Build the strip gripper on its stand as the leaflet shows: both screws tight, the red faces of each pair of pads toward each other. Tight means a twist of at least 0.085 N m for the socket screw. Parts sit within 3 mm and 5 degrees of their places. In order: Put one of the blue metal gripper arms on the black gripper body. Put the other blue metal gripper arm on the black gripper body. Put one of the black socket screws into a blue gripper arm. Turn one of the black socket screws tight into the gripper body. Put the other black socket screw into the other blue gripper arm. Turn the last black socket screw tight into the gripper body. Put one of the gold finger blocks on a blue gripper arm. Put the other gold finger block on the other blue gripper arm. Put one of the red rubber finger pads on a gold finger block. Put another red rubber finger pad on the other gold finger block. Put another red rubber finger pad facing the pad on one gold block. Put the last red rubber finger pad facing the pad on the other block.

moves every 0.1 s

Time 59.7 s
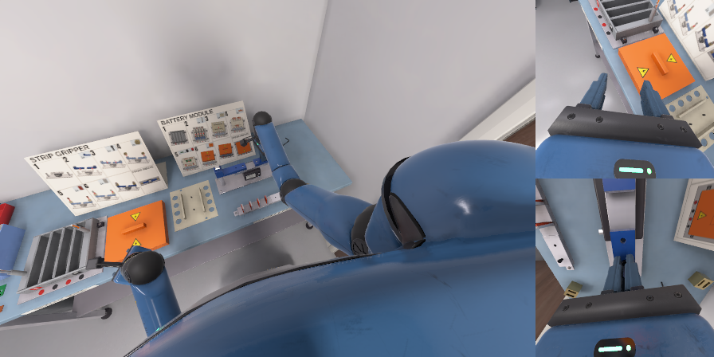C556 R495675398500600501460499591009e524630324 L385659275427567514519500598059e458649199

R501499499500555500500
R500499499500555500500
R500499500500555500500
R500499500500555500500
R501499500500555500500
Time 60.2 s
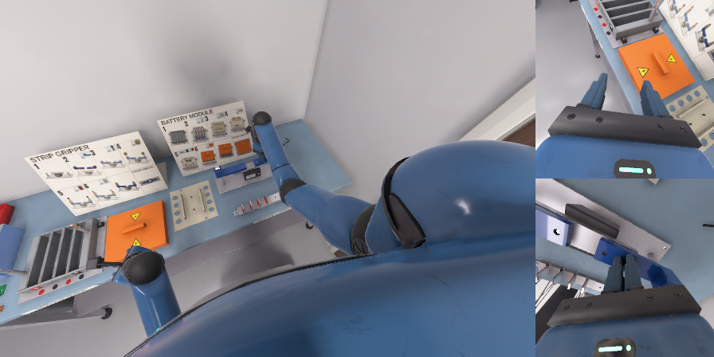C556 R495675398500600500559500581009e523630325 L385659275427567514519500598059e458649200

R501499500500551500510
R501499500500532500506
hold
R500499500500502500500
hold
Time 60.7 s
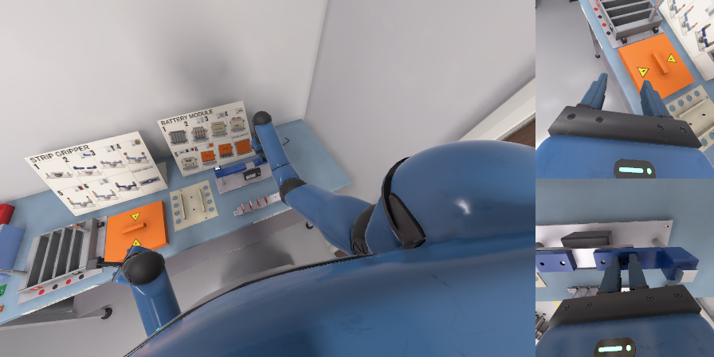C556 R495674398500600500585500552015e523630325 L385659275427567514519500598059e458649200

hold
hold
hold
hold
R501500500500476500500
R501500500500453500500
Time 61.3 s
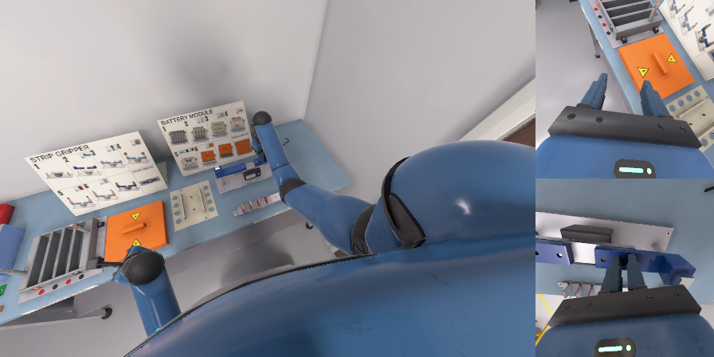C556 R495675398500600500570500572015e523630325 L385659275427567514519500598059e458649199

R500500499500446500500
R500499499500445500500
R500499500500444500500
R500500500500445500500
R500500500500445500500
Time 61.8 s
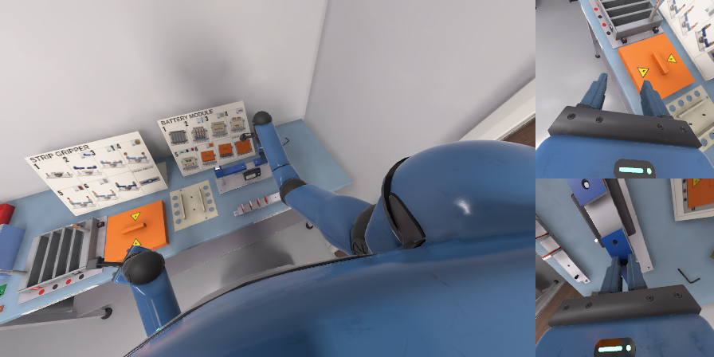C556 R495674398500600501484499599015e524630325 L385659275427567514519500598059e458649200

R500500500500445500500
R500500500500445500500
R500500500500445500500
R500499500500445499500
R500499500500445499500
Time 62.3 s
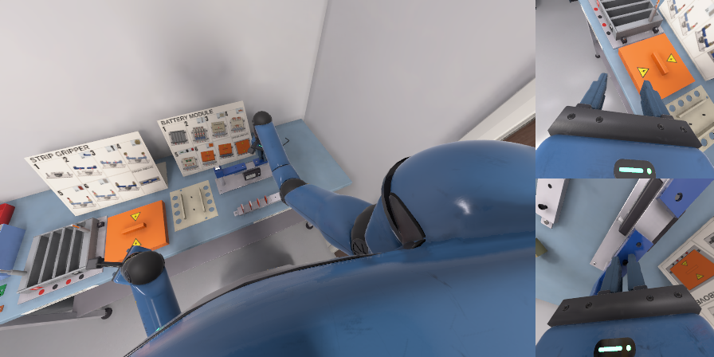C556 R495674398500600500403500526015e523630325 L385659275427567514519500598059e458649199

R500500499500445500500
R500500500500445500500
R500500500500445500500
R500499500500445500500
R500500500500445500500
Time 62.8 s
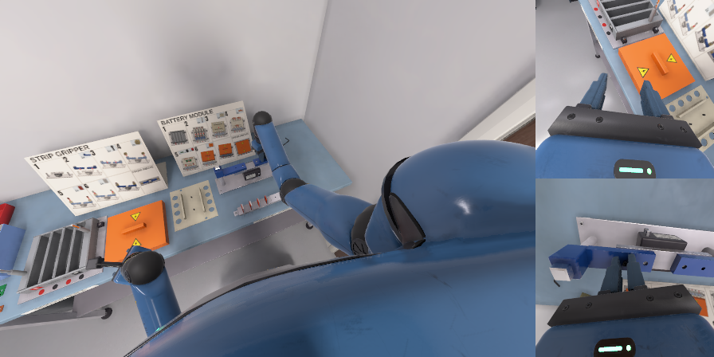C556 R495674398500600500429500429015e524630325 L385659275427567514519500598059e458649199

R500500500500445500500
R500499500500445500500
R500499500501444500500
R500500499501445500500
R500500499500445499500
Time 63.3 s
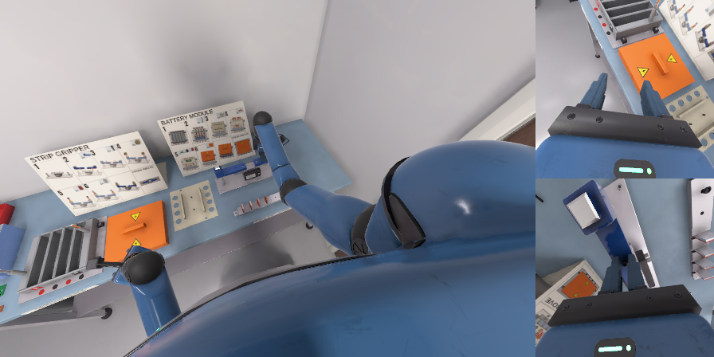C556 R495675398500600500526500403015e524630325 L385659275427567514519500598059e458649199

R500500500500445499500
R500500500500445500500
R500500500500445500500
R501499500500445500500
R500499500500444500500
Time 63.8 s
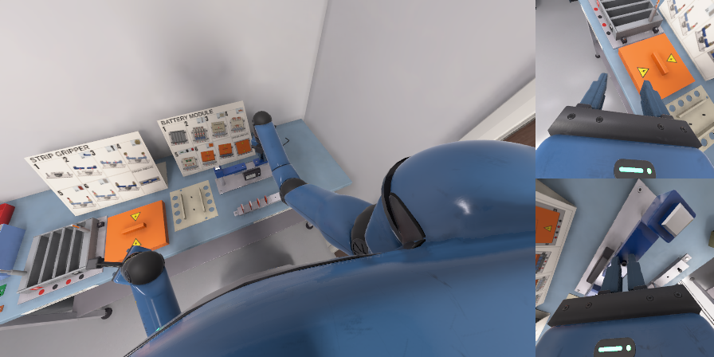C556 R495674398500600500597500474015e523630325 L385659275427567514519500598059e458649199

R500499500500448500500
R500500500500468500500
hold
hold
R500499500500500500485
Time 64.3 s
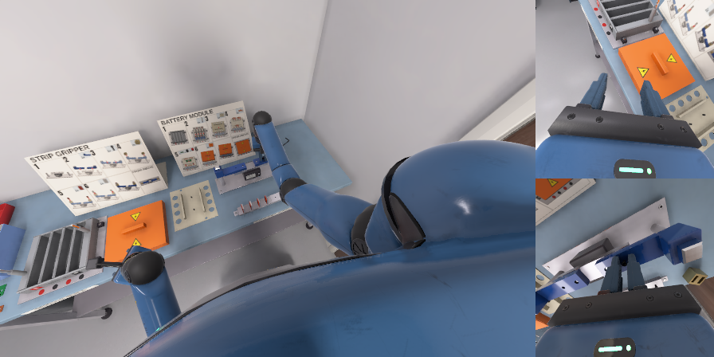C556 R495675398500600500599500513015e523630325 L385659275427567514519500598059e458649199

hold
hold
hold
hold
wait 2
R501500499500523500500
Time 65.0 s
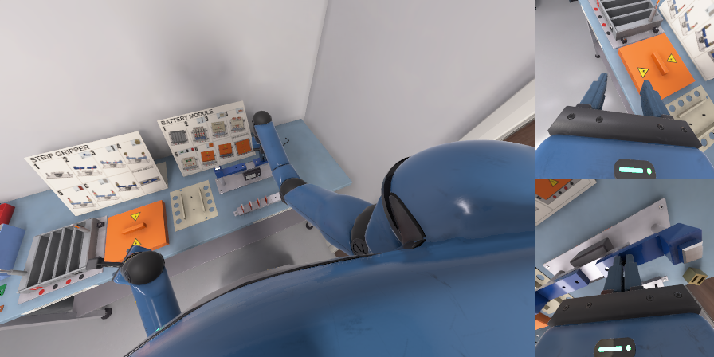C556 R495674398500600500600500508008e523630325 L385659275427567514519500598059e458649199

R501500499500547500500
R501500499500555500500
R501500499500555500500
R501500499500555500500
R501500500500555500500
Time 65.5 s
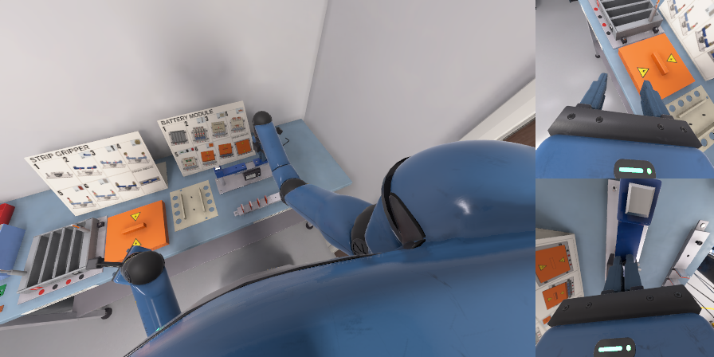C556 R495674398500600500558500419008e524630325 L385659275427567514519500598059e458649199

R501500500500555500500
R501500500500555500500
R501500500500555500500
R501500500500555500500
R501500500500555500500
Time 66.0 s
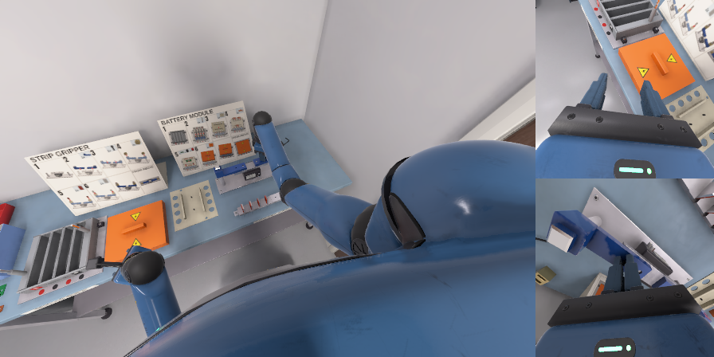C556 R495674398500600500469500405008e524630325 L385659275427567514519500598059e458649200

R501500500500555500500
R501500500500555500500
R501500500500555500500
R501500500500556501500
R501500500500556501500
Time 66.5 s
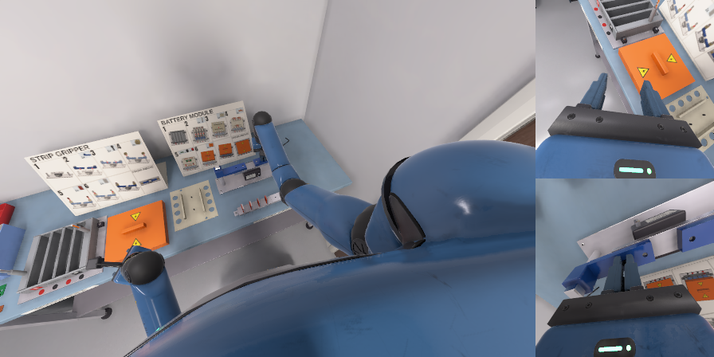C556 R495675398500600500401500490008e524630325 L385659275427567514519500598059e458649200

R501499500500555500500
R501499500500555500500
R501499500500555500500
R501499500500555500500
R501499500500555500500
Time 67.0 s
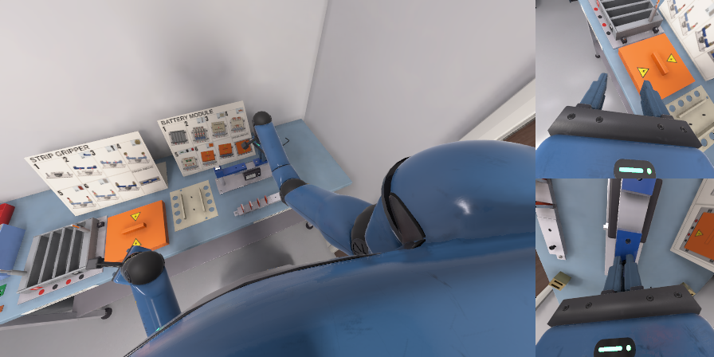C556 R495675398500600500441500581008e524630325 L385659275427567514519500598059e458649199

R501499500500555500500
R501499500500555500500
R501499500500556500500
R501499500500555500500
R501499500500555500500
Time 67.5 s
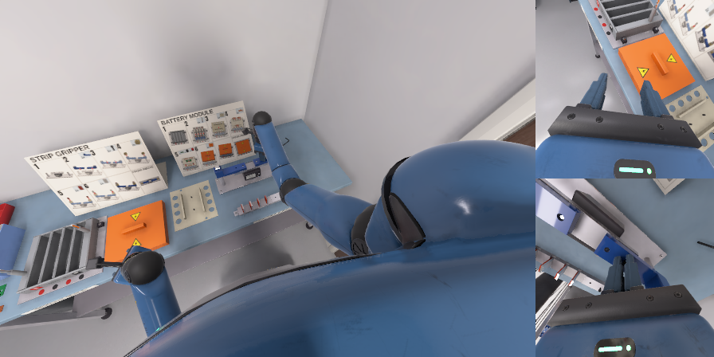C556 R495675398500600500540500592008e524630325 L385659275427567514519500598059e458649199

R501499500500555500500
R501499500500552500510
R501499499500532500507
R501499499500511500500
hold
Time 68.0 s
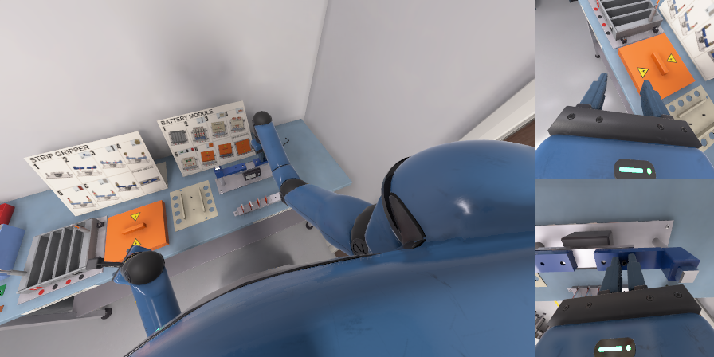C556 R495674398500600500585500552015e524630325 L385659275427567514519500598059e458649199

hold
R500500500
hold
hold
hold
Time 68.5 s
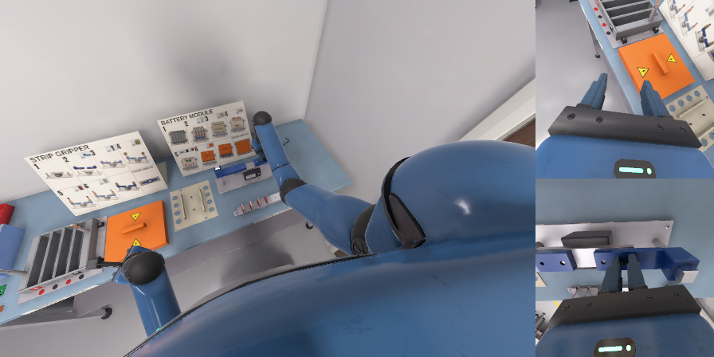C556 R495675398500600500585500553015e524630325 L385659275427567514519500598059e458649199

R500499500500477500500
R500499500500455500500
R500500500500448500500
R500500500500446500500
R500500500500446500500
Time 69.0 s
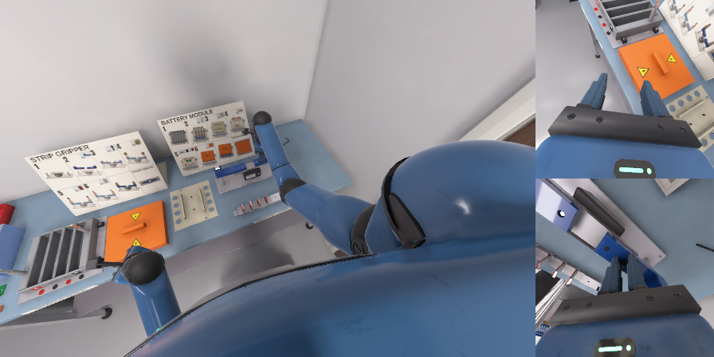C556 R495675398500600500517500598015e523630325 L385659275427567514519500598059e458649200

R500500499500446500500
R500499499500446500500
R500499500500447500500
R500500500500447500500
R500500500500446500500
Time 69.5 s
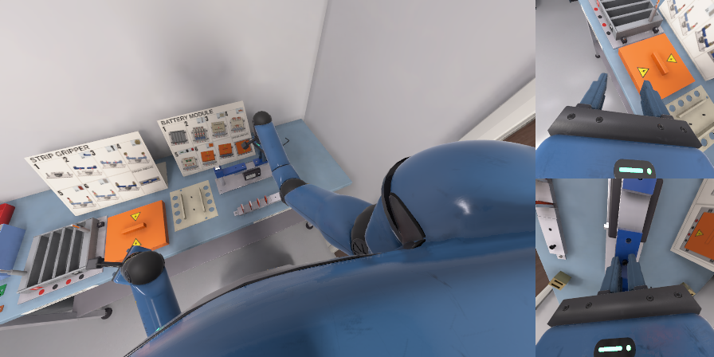C556 R495675398500600500425500567015e523630325 L385659275427567514519500598059e458649200

R500500500500446500500
R500500500500447500500
R500500500500447500500
R500499500500446500500
R501499500500446500500
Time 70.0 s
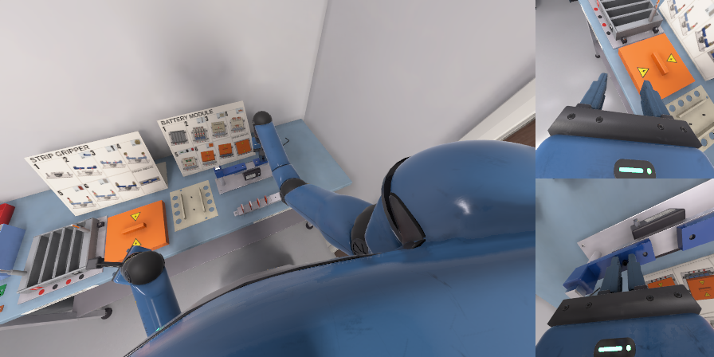C556 R495674398500600500404500471015e524630325 L385659275427567514519500598059e458649199

R501500500500446500500
R500500499500446500500
R500499499501446500500
R500499500501447500500
R500500500500447499500
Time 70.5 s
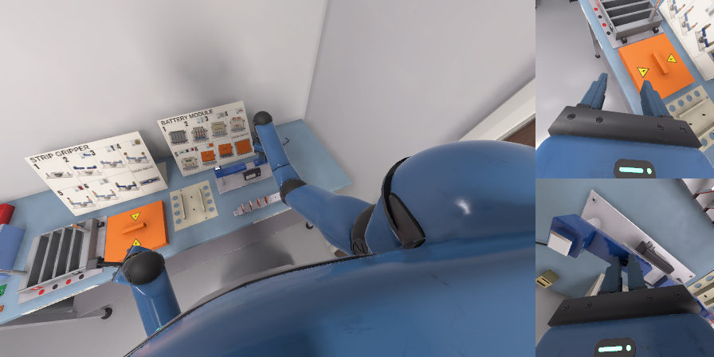C556 R495674398499600500474500403015e524630325 L385659275427567514519500598059e458649200

R500500500500447499500
R500500500500446500500
R500500500500446500500
R500500500500446500500
R500499500500447500500
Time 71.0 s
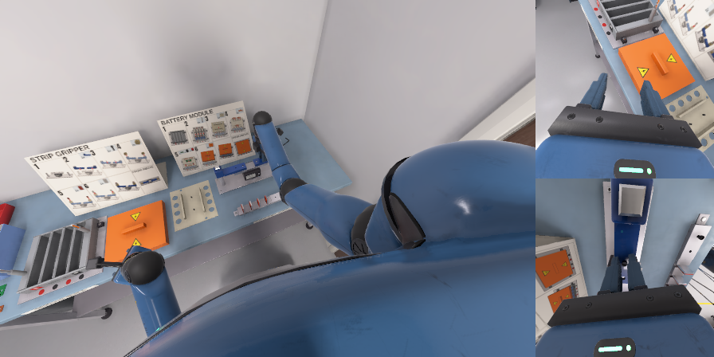C556 R495675398500600500569500427015e523630325 L385659275427567514519500598059e458649199

R500499500501447500500
R500500500501446500500
R500500499500450500500
R500500499500469500500
R500500500500489500500
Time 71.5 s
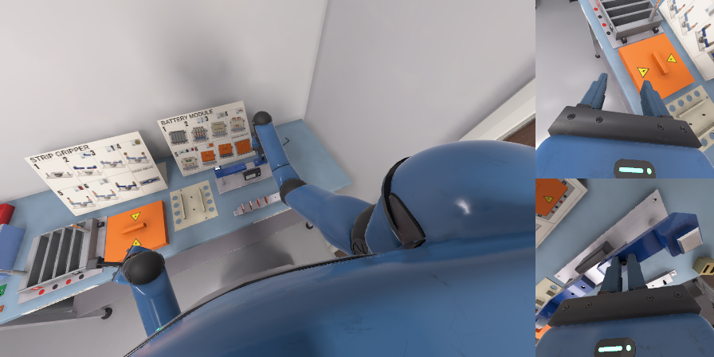C556 R495675398500600500600500497015e524630325 L385659275427567514519500598059e458649199

hold
R500499500500500500485
hold
hold
hold
hold
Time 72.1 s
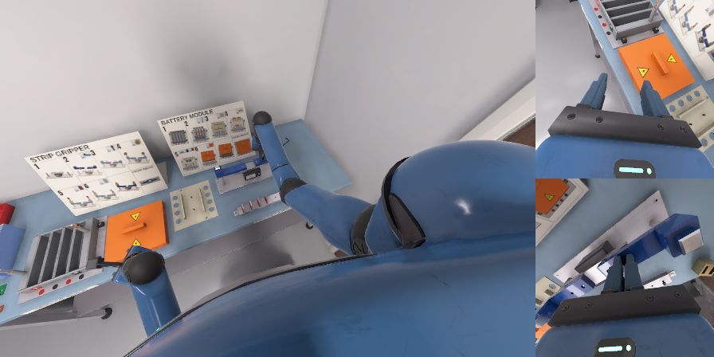C556 R495674398500600500600500497009e524630325 L385659275427567514519500598059e458649199

hold
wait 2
R501500500500522500500
R501500500500545500500
R501500500500552500500
R501500500500552500500
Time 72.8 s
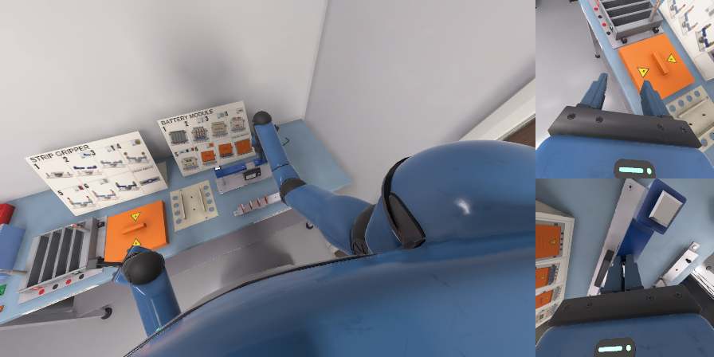C556 R495674398500600500579500439009e524630325 L385659275427567514519500598059e458649200

R501500500500552500500
R501500500500552500500
R501500500500552500500
R501500500500553500500
R501500500500553500500
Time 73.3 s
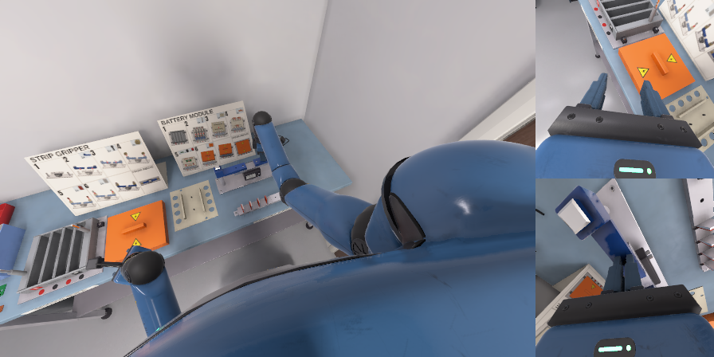C556 R495674398500600500492500400009e524630325 L385659275427567514519500598059e458649200

R501500500500552500500
R501500500500552500500
R501500500500552500500
R501500499500552500500
R501500499500552500500
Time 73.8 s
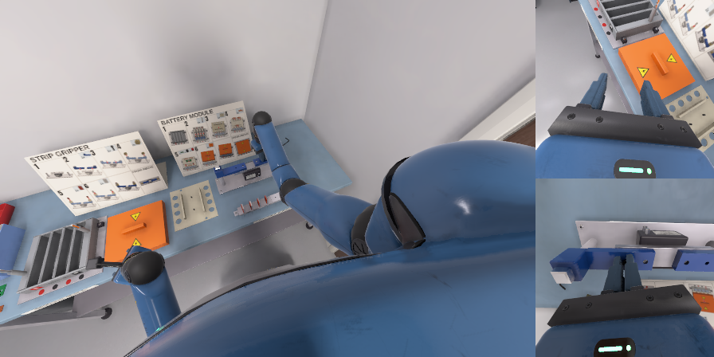C556 R495675398500600501412500452009e524630325 L385659275427567514519500598059e458649199

R501500499500553501500
R501500499500553501500
R501500499499552500500
R501499499499552500500
R501499499500552500500
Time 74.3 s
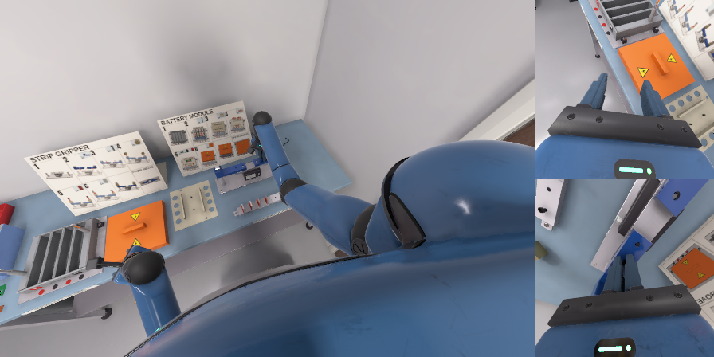C556 R495675398500600500412500547009e524630325 L385659275427567514519500598059e458649199

R501499499500553500500
R501499499500553500500
R501499500500552500500
R501499500500552500500
R500499499500553500500
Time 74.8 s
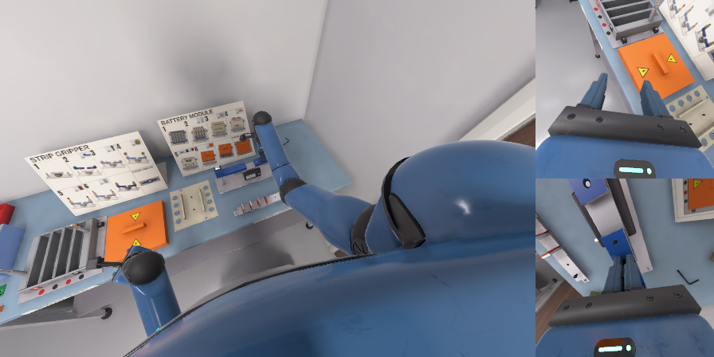C556 R495674398500600500491500600008e523630325 L385659275427567514519500598059e458649200

R500500499500553500500
R500500500500549500500
R500500500500531500500
hold
R500500500
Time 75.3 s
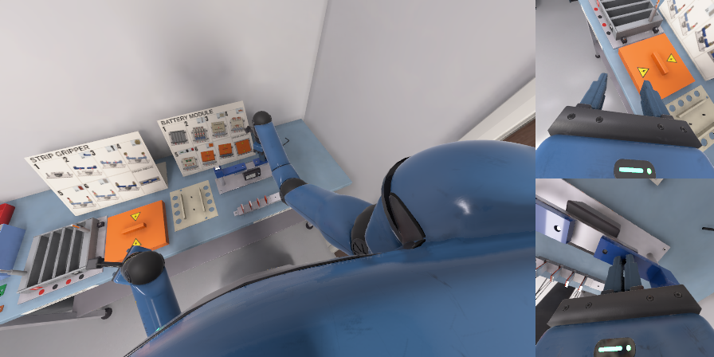C556 R495674398500600500546500589009e523630325 L385659275427567514519500598059e458649200

hold
R500500500500503500500
R500500500500515500500
R500500500500528500500
R500500500500533500500
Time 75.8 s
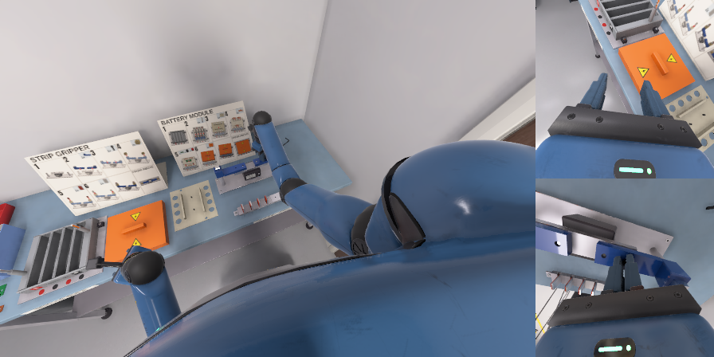C556 R495674398500600500569500572009e523630325 L385659275427567514519500598059e458649200

R500500500500532500500
R500500500500520500500
R501500500501507500500
hold
hold
R500500500500500500510
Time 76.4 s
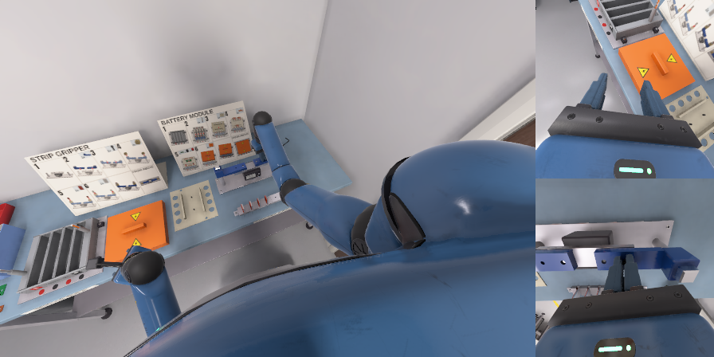C556 R495674398500600501585500553008e524630325 L385659275427567514519500598059e458649200

hold
hold
hold
hold
hold
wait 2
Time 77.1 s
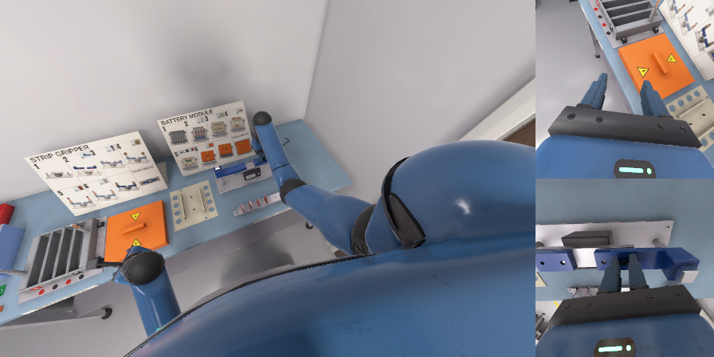C556 R495674398500600500585500553018e523630325 L385659275427567514519500598059e458649199

R506496491
R512494481500497500503
R519502471500482500500
R524512464500465500505
R526519460499456500500
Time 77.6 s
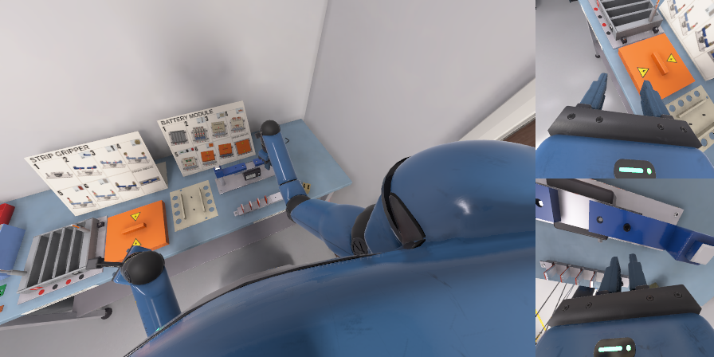C556 R504677384499600501561500579022e529639314 L385659275427567514519500598059e458649200

R525521461499453499507
R525522462500452499500
R524521464500454500500
R520518468499460500500
R517515473500466499503
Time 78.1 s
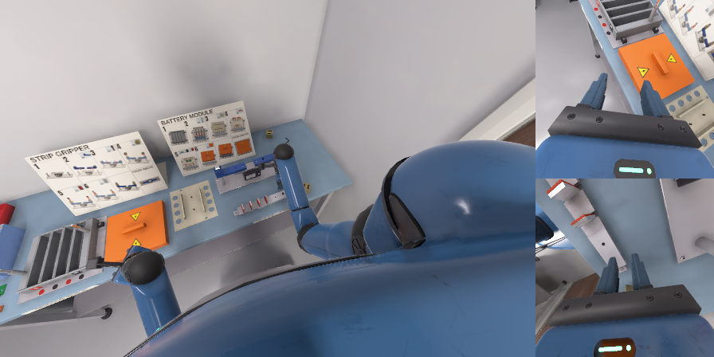C556 R517688365500600500483500599028e538650293 L385659275427567514519500598059e458649200

R513512480500474500500
R509508486499482500500
R505504493499491500500
R502501498
hold
